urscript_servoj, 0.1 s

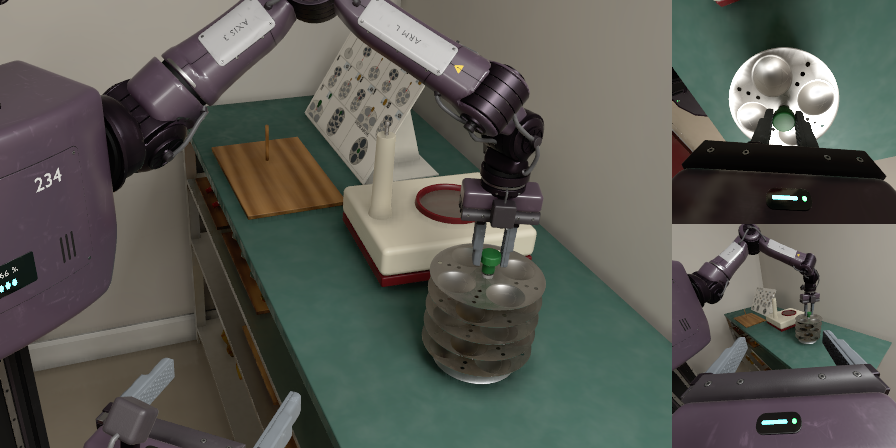R joints 61 48 -43 95 -61 55 -130, 472 -49 368, -26 96 -9, 96 27 2, 110. L joints -30 135 -3 83 -53 42 51, 470 536 197, 0 0 -100, 85 53 0, 30. Torso joints 705. Base. Camera 814 -402 837, -47 71 -52, 82 58 4
servoj([1.0679, 0.8326, -0.7574, 1.6637, -1.0717, 0.9514, -2.2685]) # right
rq_move(0) # right
servoj([-0.5202, 2.3498, -0.0501, 1.4480, -0.9194, 0.7327, 0.8912]) # left
rq_move(186) # left
set_torso([0.705])
set_base([0.000, 0.000, 0.0000])

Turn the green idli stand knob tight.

servoj([-0.5190, 2.3782, -0.0873, 1.4568, -0.8648, 0.7550, 0.4705]) # left
rq_move(254) # left
set_base([0.000, 0.000, -0.0001])
